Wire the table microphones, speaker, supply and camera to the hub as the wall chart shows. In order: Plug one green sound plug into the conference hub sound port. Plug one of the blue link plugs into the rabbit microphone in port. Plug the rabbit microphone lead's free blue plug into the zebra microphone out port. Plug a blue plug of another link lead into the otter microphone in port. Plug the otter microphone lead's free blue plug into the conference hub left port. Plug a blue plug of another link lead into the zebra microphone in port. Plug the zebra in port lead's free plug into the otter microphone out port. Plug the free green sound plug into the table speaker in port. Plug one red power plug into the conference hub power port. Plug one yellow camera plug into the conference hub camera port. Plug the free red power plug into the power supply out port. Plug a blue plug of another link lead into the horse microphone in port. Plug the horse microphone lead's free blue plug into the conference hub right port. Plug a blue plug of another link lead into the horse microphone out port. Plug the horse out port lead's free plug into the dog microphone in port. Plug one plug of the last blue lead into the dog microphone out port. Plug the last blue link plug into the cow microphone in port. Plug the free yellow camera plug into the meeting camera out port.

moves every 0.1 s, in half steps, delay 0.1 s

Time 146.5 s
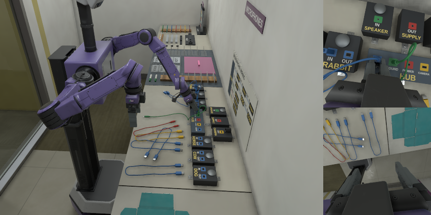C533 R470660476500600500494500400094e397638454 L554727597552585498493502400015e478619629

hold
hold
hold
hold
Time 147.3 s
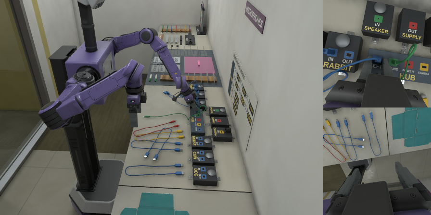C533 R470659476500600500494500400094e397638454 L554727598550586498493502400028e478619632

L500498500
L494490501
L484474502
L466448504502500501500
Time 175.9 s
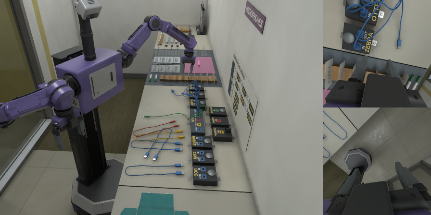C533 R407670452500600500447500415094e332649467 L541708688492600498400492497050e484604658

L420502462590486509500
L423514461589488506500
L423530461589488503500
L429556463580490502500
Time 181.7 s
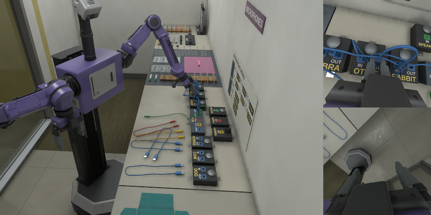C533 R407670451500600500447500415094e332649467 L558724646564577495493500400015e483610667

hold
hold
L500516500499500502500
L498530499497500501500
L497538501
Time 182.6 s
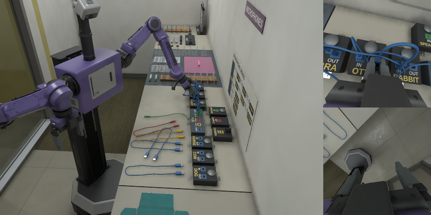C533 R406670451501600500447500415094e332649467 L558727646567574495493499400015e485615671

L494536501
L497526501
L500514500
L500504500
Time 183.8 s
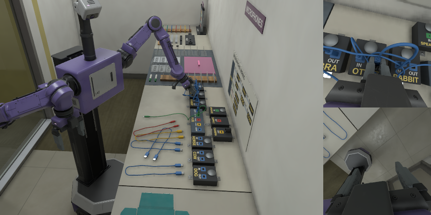C533 R407670452500600500447500415094e332649467 L558726646564577495493499400028e485611668

hold
L494496501
L489488502
L476470504e474466488
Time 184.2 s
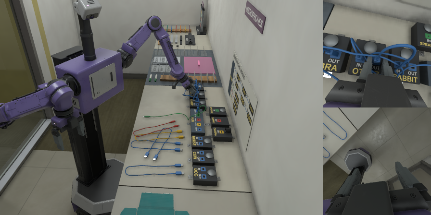C533 R407670452500600500447500415094e332649467 L557725646564577495493499400028e484611668

L460446503e457442474
L447424504e443418448
L446408503e434402411
L447402504500500500500e430400380
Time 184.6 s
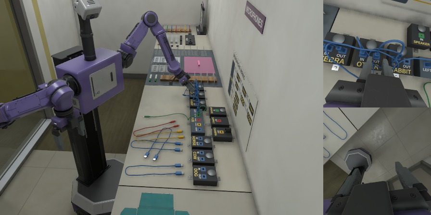C533 R407670452500600500447500415094e332649467 L550714646564577495493499400028e476599661

L452402504e426412361
L459416504e432434370
L469438504e447458398
L480462501e467478433
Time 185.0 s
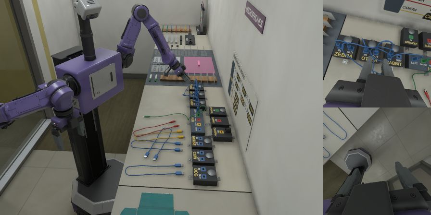C533 R407670451500600500447500415094e332649467 L543700647564576495493499400028e464587640

L490482501e484490466
Le494496487
hold
hold
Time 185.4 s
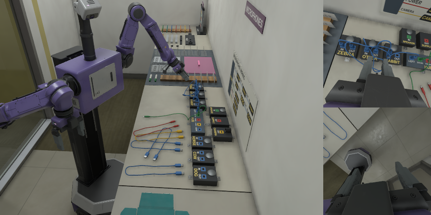C533 R407670451500600500447500415094e332649467 L542697647564577495493499400028e462585636

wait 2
L499504502502498504500
L499512502504494508500
L494522501507490514500e513504492
L488532500510486521500e518506490
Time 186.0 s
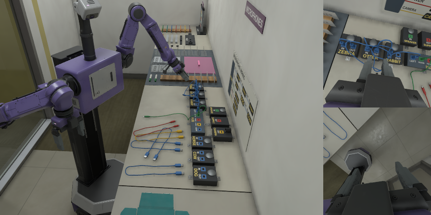C533 R407670452500600500447500415094e332649467 L542699647561579498496501400028e464586635

L477542495512482529500e521508490
L466552487513478539500
L449558476513476549500
L430562461512476558500e535516475
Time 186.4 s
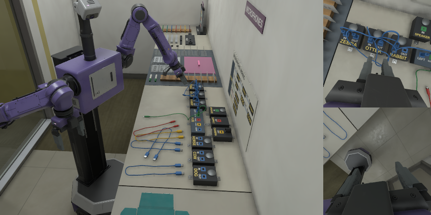C533 R407670452500600500447500415094e332649467 L537707646544589510506508401028e468587633

L410560444509476566500e538518475
L387554424505478573500e539520473
L371544406501482579500e541522474
L356528391495486585500e540524476
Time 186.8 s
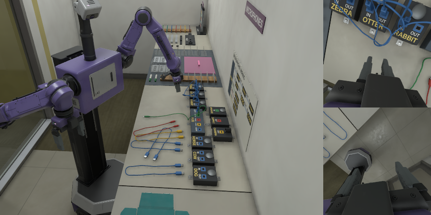C533 R407670451500600500447500415094e332649467 L520716635504598518514517402028e474590628

L349510380490490589500e539526478
L349490372483496587500e538526479
L355472371480500585500e535526480
L366458379476504580500e533526483
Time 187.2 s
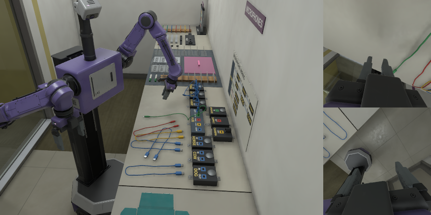C533 R407670451500600500447500415094e332649467 L495716614457590511510517402028e480594623

L382448392475506575500e530526484
L403444408476506566500e527524489
L424446426478506555500e521520490
L444454444481506543500e517516492
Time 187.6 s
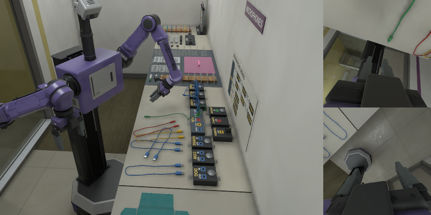C533 R407670451500600500447500415094e332649467 L478708598426568503501506400028e484598620

L462468463486504529500e512510496
L480480480492502516500
L491492492
hold
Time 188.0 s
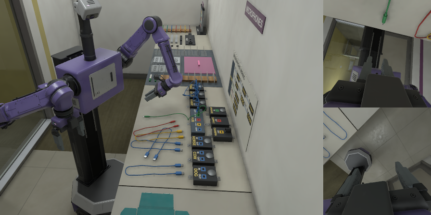C533 R407670451500600500447500415094e332649467 L473703593419558501499500400028e485599620

hold
L500502500500500500522
L500510500
L500522500
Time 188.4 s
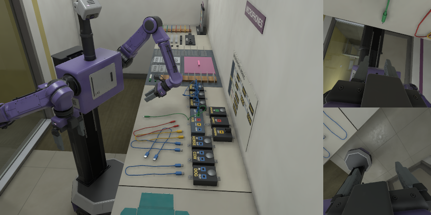C533 R407670451500600500447500415094e332649467 L473704593418558501499500400050e485600620

L500546500
L500566500
L502582501
L502584501
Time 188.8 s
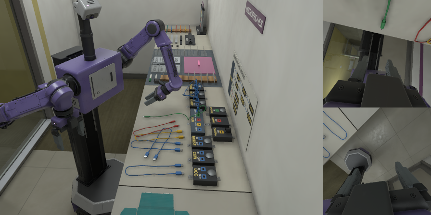C533 R407670451500600500447500415094e332649467 L473713593418557501499500400050e491606616

L500570500
L499550502
L499528502
hold
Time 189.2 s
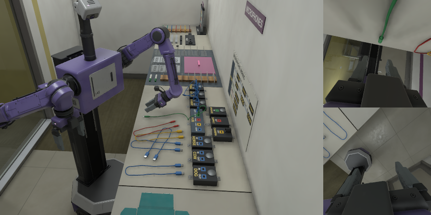C533 R407670451500600500447500415094e332649467 L473723593418557501499500400050e496613613

L500504500
hold
hold
L501524498500498500480
L501548498499498502500
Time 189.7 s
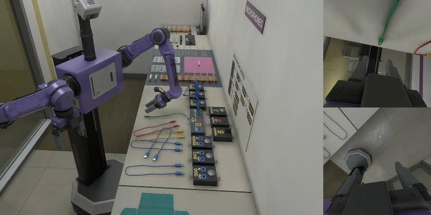C533 R407670451500600500447500415094e332649467 L473724593418558501499500400050e496614613

L501562498
L503560499
L502546501
L499532502
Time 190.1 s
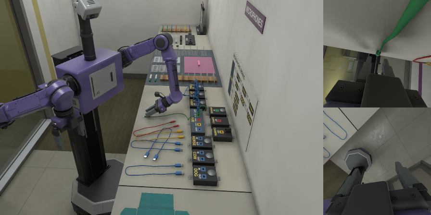C533 R407670451500600500447500415094e332649467 L473734593418557500500500400030e501622611

L499518502
hold
hold
hold
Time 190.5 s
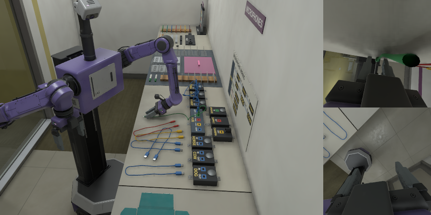C533 R407670451500600500447500415094e332649467 L473736593418557500500500400030e502624611

L500500500500500500470
hold
hold
hold
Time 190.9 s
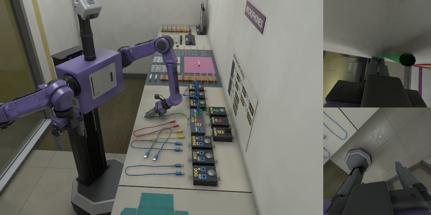C533 R407670451500600500447500415094e332649467 L473736593418557500500500400011e502624611

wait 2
L500486500
L500470500
L500438500
L500410500501500498500
L509386501501500496500e444404528
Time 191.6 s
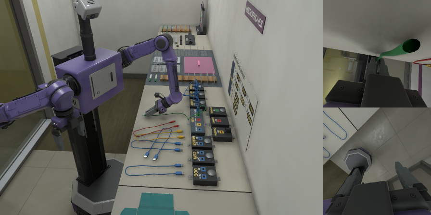C533 R407670451500600500447500415094e332649467 L473730593418557500500500400011e498617613

L522380503499500490500e431400532
L553394503499500476500
L584418507499502461500
L618450510499502447500
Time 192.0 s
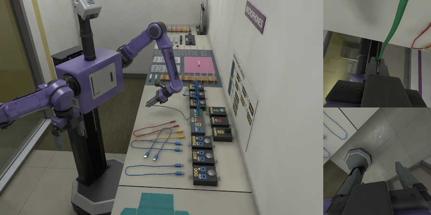C533 R407670451500600500447500415094e332649467 L478712593424565499500499400011e486601618

L641472511497502436500
L653486512496502430500
L660492512497502428500
L660492512498502427500
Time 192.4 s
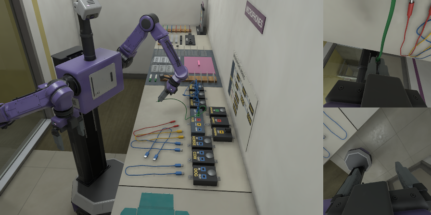C533 R407670451500600500447500415094e332649467 L501707595450587499499498400011e478594619

L663490511497502424500
L663488511497502424500
L664484512497504424500
L664484512499504425500
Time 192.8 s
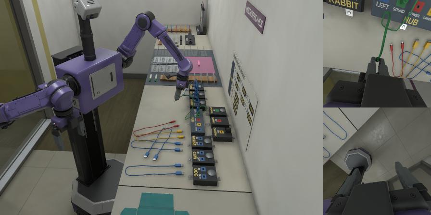C533 R407670451500600500447500415094e332649467 L527705597490599497497497400011e475593616

L664484512500502423500
L665488510499502425500
L667498511499502428500
L662524508498502437500
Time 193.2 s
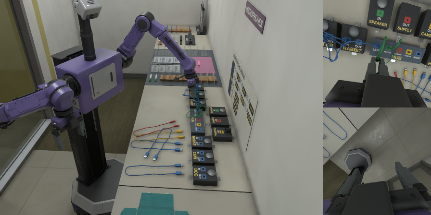C533 R407670451500600500447500415094e332649467 L554703599531595497494498400011e477595613

L651552506501502448500
L626576501499502466500
L599588498499500480500
L566576498499500490500
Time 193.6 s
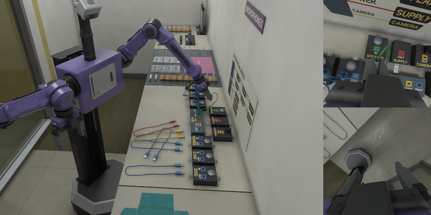C533 R407670451500600500447500415094e332649467 L578711599555584496493500400011e490608609

L540558497
L520538499
L507528500
L502522501
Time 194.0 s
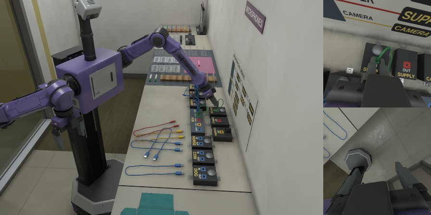C533 R407670451500600500447500415094e332649467 L585720599557582496493500400011e496615608

L500518500
L500516500
L500514500
hold
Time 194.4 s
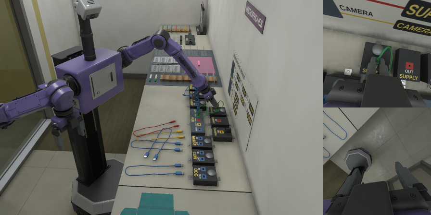C533 R407670452500600500447500415094e332649467 L585723599557582496493500400011e497617608

hold
hold
hold
L498516499502500501500
L498528499504500501500
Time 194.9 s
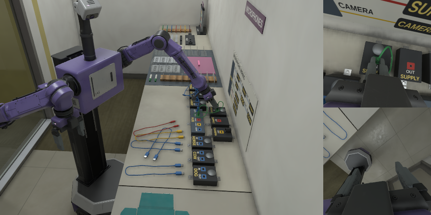C533 R407670452500600500447500415094e332649467 L585724599557582496493500400011e497618608

L497536501
L496534499
L496534499
L494530501
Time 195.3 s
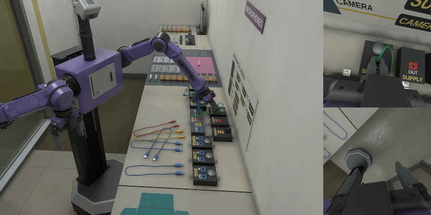C533 R407670451500600500447500415094e332649467 L585727599559581498493502400011e498620605

hold
hold
L497520501
L499510502
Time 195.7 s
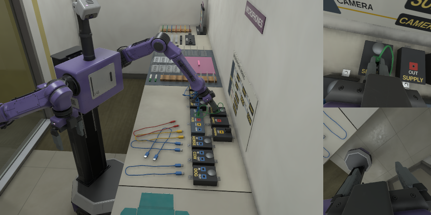C533 R406670451500600500447500415094e332649467 L585727599560580497494501400011e498620605

L500502500
L502496501
hold
hold
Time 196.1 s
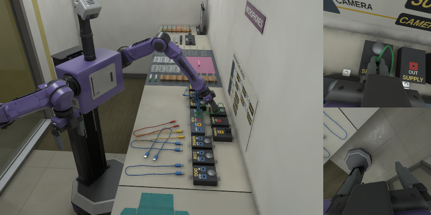C533 R407670452500600500447500415094e332649467 L585727599557582497493502400011e497620606

L500496500
hold
hold
L500496500501500498517
hold
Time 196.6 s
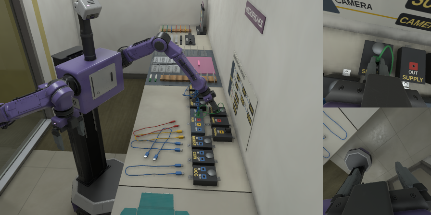C533 R407670451500600500447500415094e332649467 L586727599557582498493502400022e497620606

hold
hold
L496494499
L487482501
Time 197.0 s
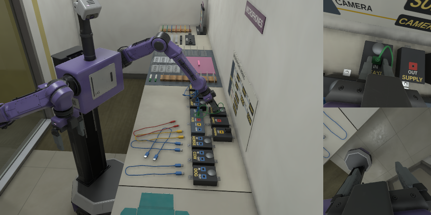C533 R407670451500600500447500415094e332649467 L585726599557582498493502400028e497619606

L470458502
L448430502502502501500
L432408498507508500500
L418400494517518499500
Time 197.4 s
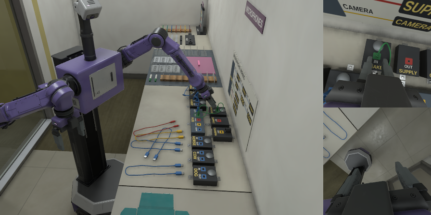C533 R407670452500600500447500415094e332649467 L579717599557582498492503400028e490610606

L413412486530534498500
L416436478545548496500
L433464478544546498500
L460484484532532499500
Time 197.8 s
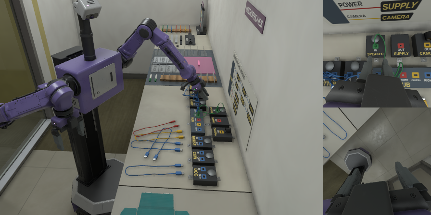C533 R407670452500600500447500415094e332649467 L565704596559581501471523407028e475599600

Le484494492
hold
Le505494515
L499500502
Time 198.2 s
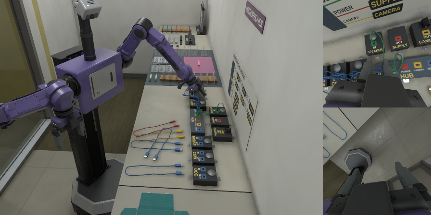C533 R407670452500600500447500415094e332649467 L563704595559581503464529411028e473599599

Le507494519
Le508494520
Le512494525
Le512494529
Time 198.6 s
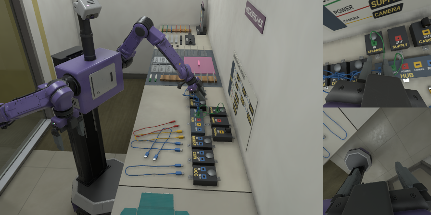C533 R407670451500600500447500415094e332649467 L563704595559581503464529411028e474598602

Le516492537
L498500499501502498522e520492549
L485500490517518499500e508492532
L468502479536538500500e488492500
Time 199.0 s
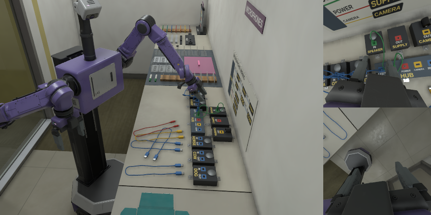C533 R407670452500600500447500415094e332649467 L562704595559581503462531413050e476596608

L453502469553556499500e473494475
L443502463562564500500
L441502462564566501500e474494478
L440504463565564502500e480494487
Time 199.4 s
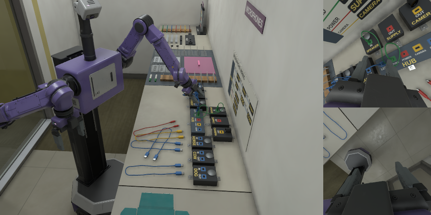C533 R407670451500600500447500415094e332649467 L554704589561579509438555444050e472595604

L442504464566564505500
L443504463568564506500
L441504462567564508500
L441504462568562509500
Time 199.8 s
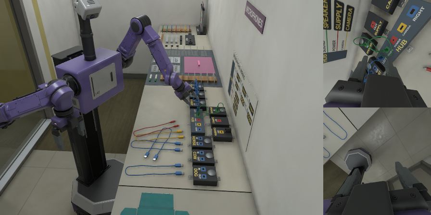C533 R407670452500600500447500415094e332649467 L544705583564576515424565494050e469595602

L441504462567562511500
L440504463569562512500e490504482
L440504463568560513500e494506484
L442504464569560514500e498508482
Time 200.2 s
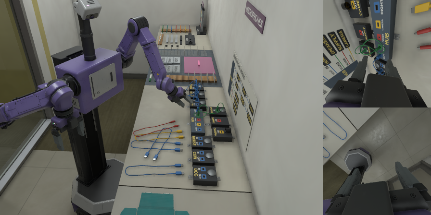C533 R407670451500600500447500415094e332649467 L534705577566572522428552545050e467595598

L443516463569558514500e510518478
L441532462570558517500e529532474
L446562465566552517500e545554460
L453586469557546516500e556572451
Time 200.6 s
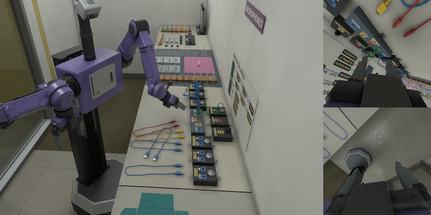C533 R407670451500600500447500415094e332649467 L525710570567568528445521581050e470600594

L465590477542534513500e556576455
L477574485526522508500e552566472
L488546492514512504500e537544488
Le521522497
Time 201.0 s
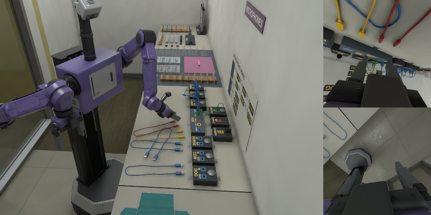C533 R407670451500600500447500415094e332649467 L520723567568566531459500591050e478611588

hold
hold
hold
L500524500500500500480
L500548500
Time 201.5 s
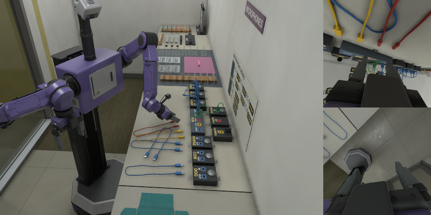C533 R407670451500600500447500415094e332649467 L520724567568566531459500591050e479612588

L500562500e523550479
L500558500e534552491
L499546502e532542499
L499532502e518530498
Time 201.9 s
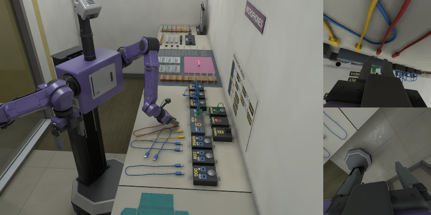C533 R407670451500600500447500415094e332649467 L520733567568566531459499591030e484621585

L500518500
hold
hold
hold
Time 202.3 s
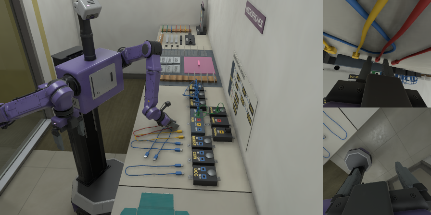C533 R407670451500600500447500415094e332649467 L520736567568566531459500591030e485623584

L499500502498500499470
hold
hold
L500500500
